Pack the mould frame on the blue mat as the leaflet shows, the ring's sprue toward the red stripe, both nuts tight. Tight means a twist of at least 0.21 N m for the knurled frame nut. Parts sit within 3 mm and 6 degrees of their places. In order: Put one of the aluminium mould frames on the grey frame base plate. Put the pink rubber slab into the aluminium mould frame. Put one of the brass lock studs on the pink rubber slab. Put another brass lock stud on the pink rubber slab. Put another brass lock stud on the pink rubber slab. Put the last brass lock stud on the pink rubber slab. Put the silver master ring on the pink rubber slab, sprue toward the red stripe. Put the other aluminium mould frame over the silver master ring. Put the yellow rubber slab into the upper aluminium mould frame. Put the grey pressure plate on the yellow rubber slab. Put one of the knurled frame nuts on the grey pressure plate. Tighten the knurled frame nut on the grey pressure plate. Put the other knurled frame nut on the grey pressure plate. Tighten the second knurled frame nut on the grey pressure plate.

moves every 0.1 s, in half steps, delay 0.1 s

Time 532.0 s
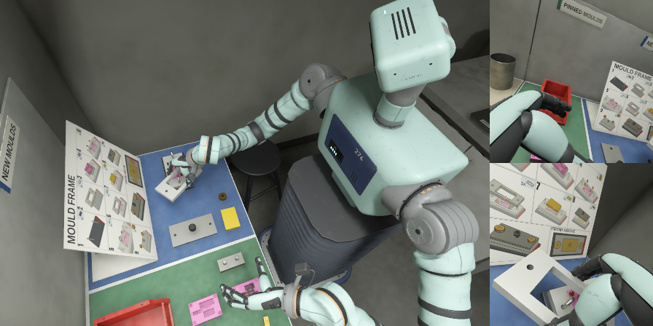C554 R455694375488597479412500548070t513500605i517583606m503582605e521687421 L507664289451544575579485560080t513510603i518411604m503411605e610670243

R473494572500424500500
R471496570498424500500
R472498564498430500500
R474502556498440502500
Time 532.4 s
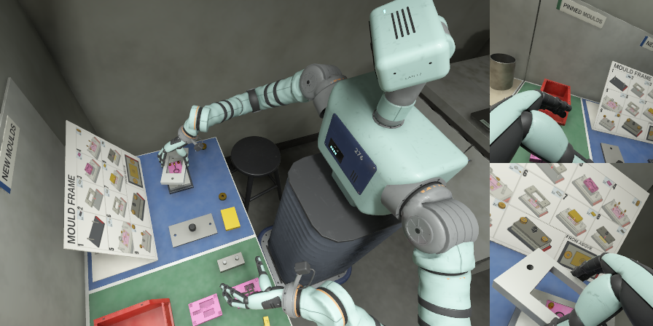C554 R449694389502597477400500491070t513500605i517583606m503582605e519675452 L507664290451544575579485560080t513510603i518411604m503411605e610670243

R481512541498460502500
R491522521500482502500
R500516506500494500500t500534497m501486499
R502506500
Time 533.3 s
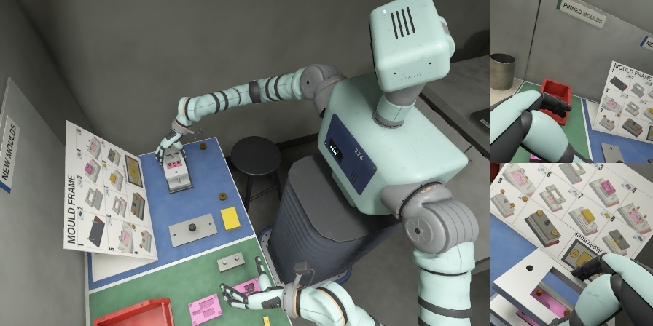C554 R446699396508597477406499466070t512500605i517583606m503583605e521670460 L507664290451544575579485560080t513510603i518411604m503411605e610670243

hold
R502494498
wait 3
R504498500
R506502500502500502500
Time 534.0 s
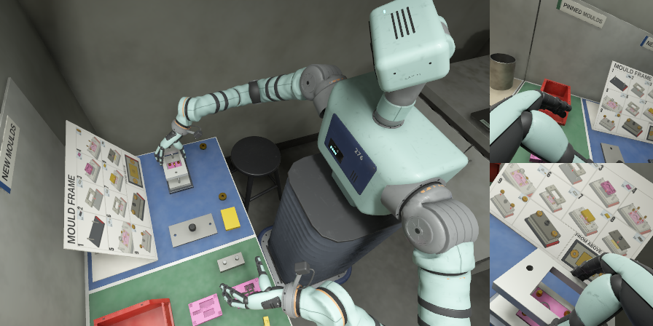C554 R446699396508597477406499466070t512500605i517583606m503583605e521670460 L507664290451544575579485560080t513510603i518411604m503411605e610670243

R504506498
R504506498
R504506500
R502506500
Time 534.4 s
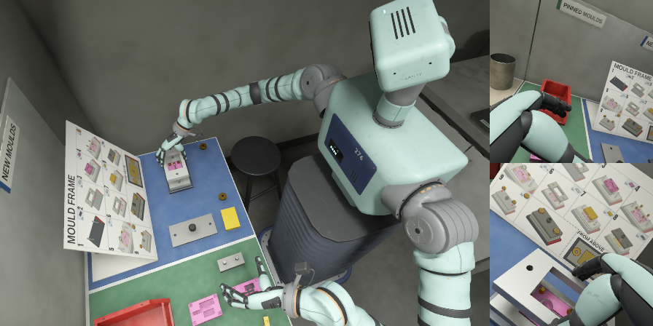C554 R446701396507597478406499466070t512500605i517583606m503583605e522671459 L507664290451544575579485560080t513510603i518411604m503411605e610670243

R502506500t502533497
R502506500
R502506500
R502506500
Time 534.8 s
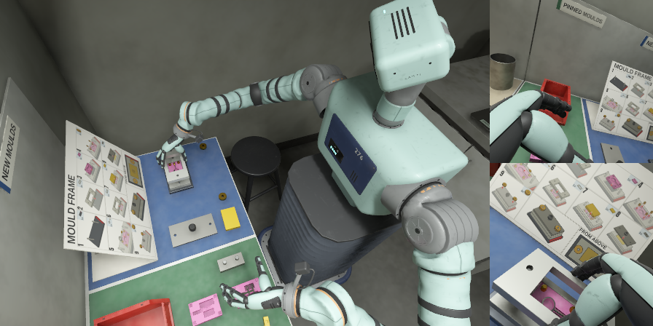C554 R446703396507597478406499466070t512500605i517583606m503582605e522672459 L507664290451544575579485560080t513510603i518411604m503411605e610670243

R502506500
R504506502
R504506502
R502504500
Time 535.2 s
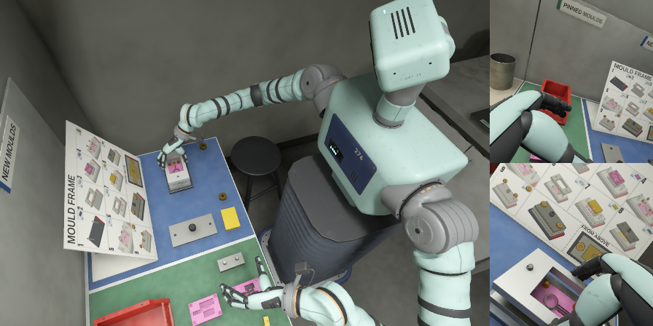C554 R446706396507597478406499466070t512500605i517583606m503582605e523673459 L507664290451544575579485560080t513510603i518411604m503411605e610670243

R502504500
R502506500
R502506500
R502506500t502528499i500482502m500487500
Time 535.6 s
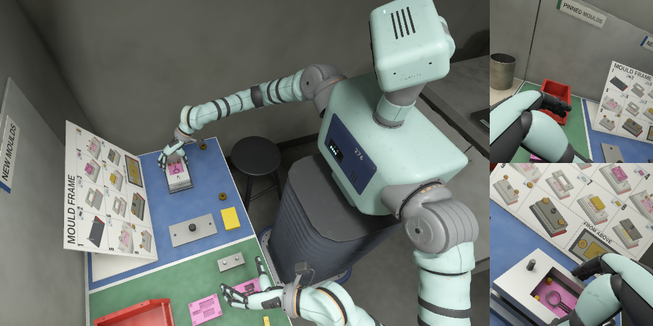C554 R446708396507597478406499466070t512500605i517583606m503582605e524674458 L507664290451544575579485560080t513510603i518411604m503411605e610670243

R502506500t501512500i500493501m500495500
R502506500t500499500i500501500m500501500
R502502500
R502498500t500499500i500502499m500502500
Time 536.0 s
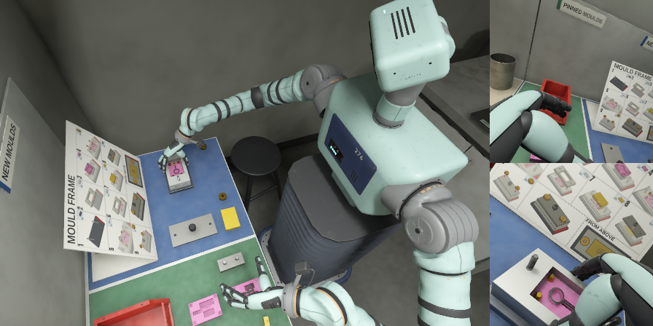C554 R446710396507597478406499465073t513498604i518584606m503584605e524675458 L507664290451544575579485560080t513510603i518411604m503411605e610670243

Rt500499500m500502500
Rt500496500i500502500m500505500
Rt500493499i500504499m500505500
Ri500505498
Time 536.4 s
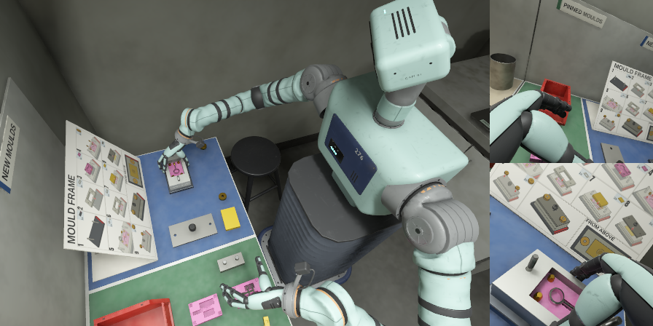C554 R446710396507597478406499466079t512494604i518585605m503587605e524675458 L507664290451544575579485560080t513510603i518411604m503411605e610670243

Ri500503499
R502496500
R502484500
R502472502
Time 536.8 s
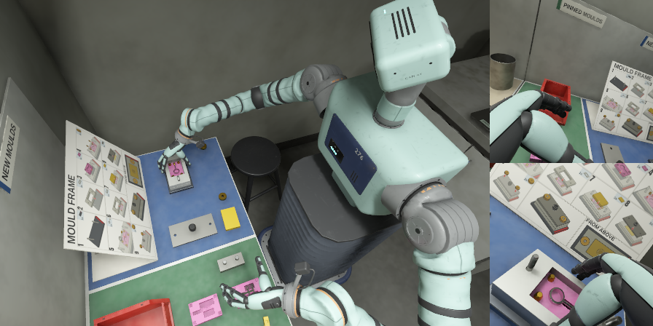C554 R446710396507597478406499466080t512490603i518589604m503590605e524675458 L507664290451544575579485560080t513510603i518411604m503411605e610670243

R502468502
R500472502
R500482502
hold
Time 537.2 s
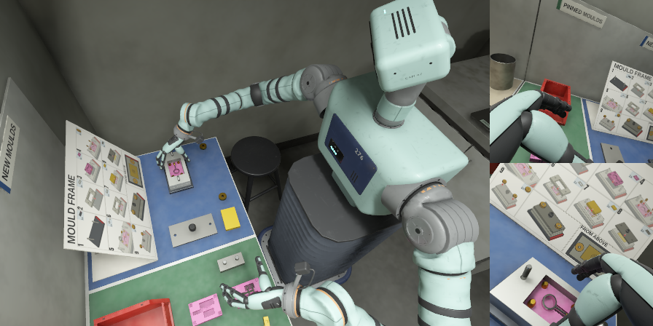C554 R446704396507597478406499466080t512490603i518589604m503590605e523673459 L507664290451544575579485560080t513510603i518411604m503411605e610670243

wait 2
Rm500496500
Ri498500500m500476497
Ri496500500m501455480
Ri496500500m502454466
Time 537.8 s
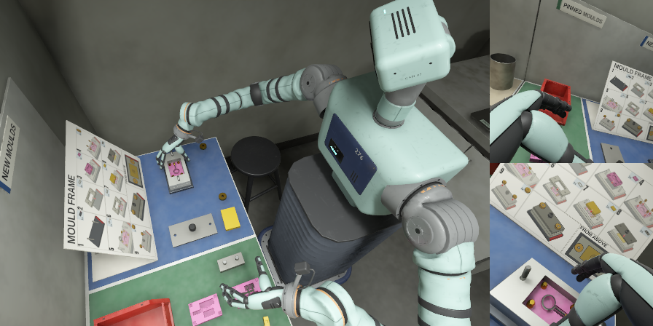C554 R446704396507597478406499466080t512490603i517589604m503583605e523673459 L507664290451544575579485560080t513510603i518411604m503411605e610670243

R502496500i497500500m502471462
hold
hold
Rm500500496
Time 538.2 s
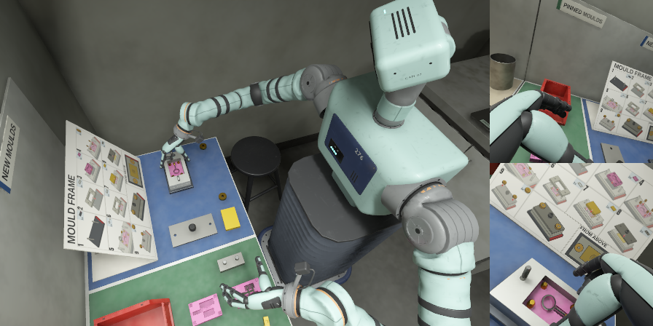C554 R446704396507597478406499466060t512490603i513589604m505537566e523673459 L507664290451544575579485560080t513510603i518411604m503411605e610670243

R504496498t501502501i500498501
R517490489498500498500t501507501i500493501m500500499
R531482478494502498500t500511501i500489501
R550472463490502495500t500506501i500495501
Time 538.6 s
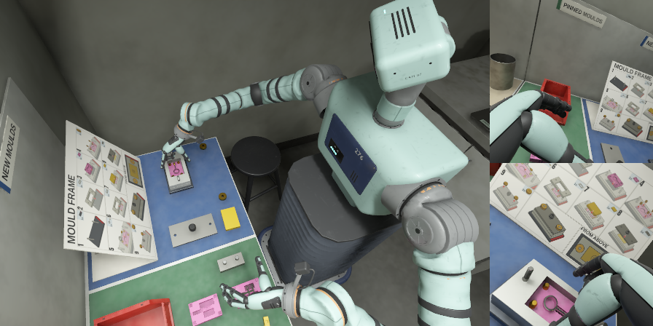C554 R448704395507597478406499466058t513491604i513586605m505537563e523673459 L507664290451544575579485560080t513510603i518411604m503411605e610670243

R567466448486502495500t500504502i500498501m500500499
R578470439484502495500t500499500i500501499m501500500
R584476433482502493500t500500499i500497499m501500500
R584486433482502493500i500498499m500500501e527536480
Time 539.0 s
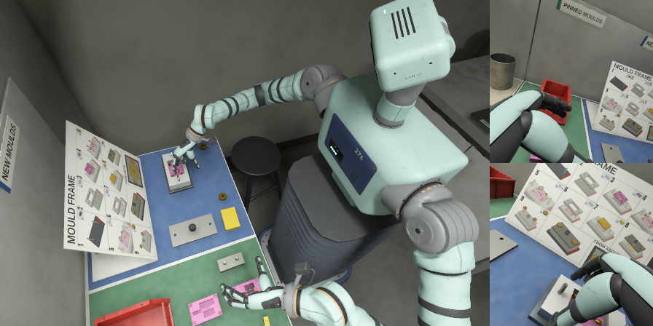C554 R461698384510594468405499468047t513498606i513580606m505537562e527675460 L507664290451544575579485560080t513510603i518411604m503411605e610670243

R586498433480502493500t500501499i500498500m499500500
R586514433480502493500i500498500
R582526437482502493500t500506501i500493501m500500499
R576536441484502493500t500502500i500499500m501500500
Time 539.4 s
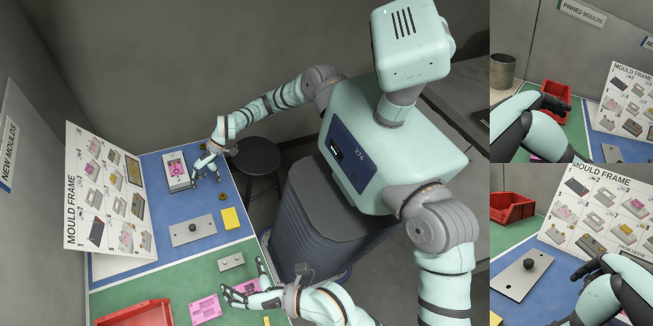C554 R480698369514589456405499470045t513499604i513577605m505537562e535684455 L507664290451544575579485560080t513510603i518411604m503411605e610670243

R567542448486500495500t500502500m501500500
R553534461488500497500
R536524474492500497500i500502500m499500500
R519512487496500498500
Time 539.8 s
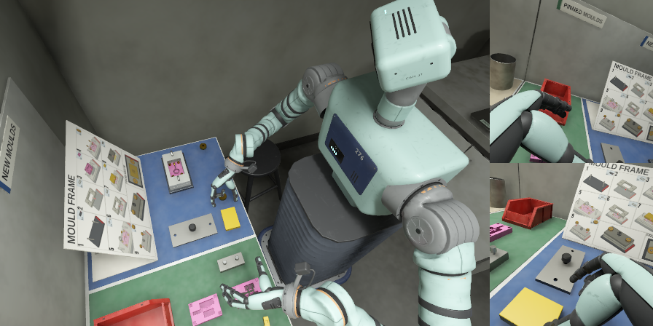C554 R495706357516583447404500471041t513502605i513576605m506537562e547693448 L507664289451544575579485560080t513510603i518411604m503411605e610670243

hold
hold
hold
hold
R500498502
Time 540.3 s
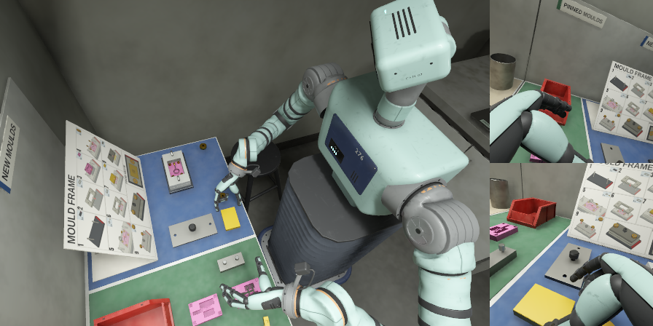C554 R497708355517582445404500471042t513502605i513577606m505537562e549694447 L507664289451544575579485560080t513510603i518411604m503411605e610670243

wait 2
R504510494
R507522486
R507526482
R507526480
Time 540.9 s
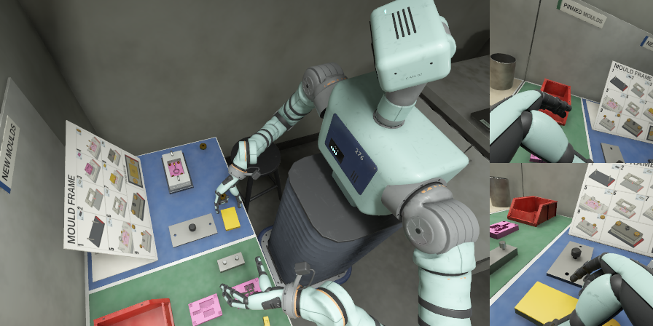C554 R497711354517582445404500471042t513502605i513577606m505537562e550694446 L507664289451544575579485560080t513510603i518411604m503411605e610670243

R505522484
R505518488t500502500i500498500
R505512492t500504500i500496500
R502506496t500504500
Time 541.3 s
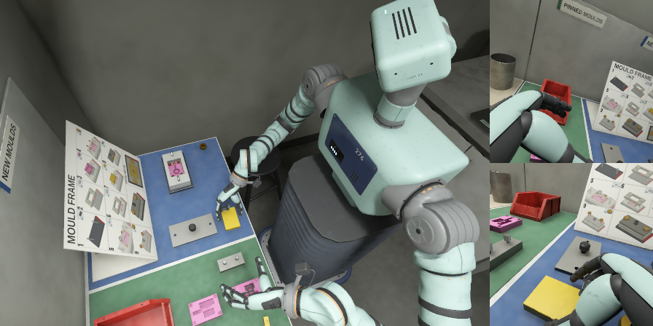C554 R498716350517582445404500471042t513502605i513577606m505537562e552696443 L507664289451544575579485560080t513510603i518411604m503411605e610670243

Rt500504500i500496500
Rt500504500i500496500
Ri500496500
Rt500503500i500496500
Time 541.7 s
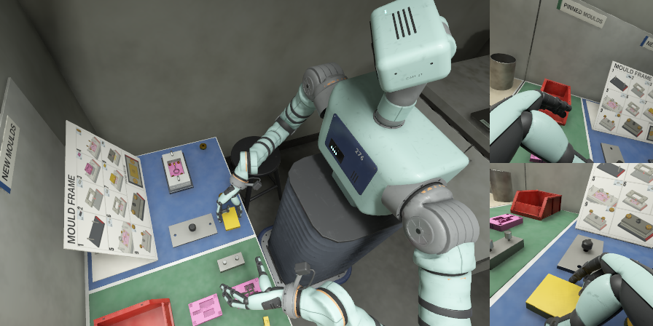C554 R498717349517582445404500471034t513507604i513572606m505537562e552696442 L507664289451544575579485560080t513510603i518411604m503411605e610670243

Rt500498500i500496500
Rt499500500i500499500
R502494502t500505500i500496500m500500499
R502474502t500509499i500493499m501500497
R498450506
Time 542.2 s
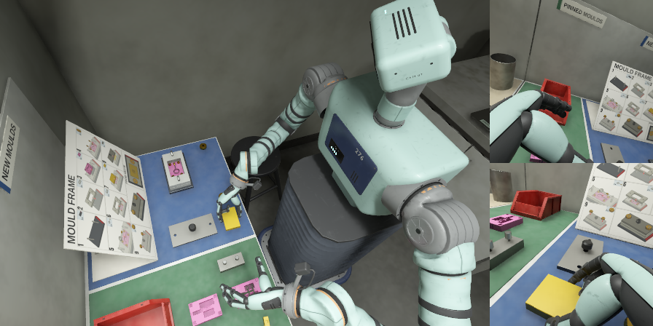C554 R498717349517582445404500471033t513507605i513569606m505537562e552696442 L507664289451544575579485560080t513510603i518411604m503411605e610670243

R487424513t501509499i501491499m500500497
R474404524i501491499m500500497
R460402538498498500500
R447414549t500508500m500500497
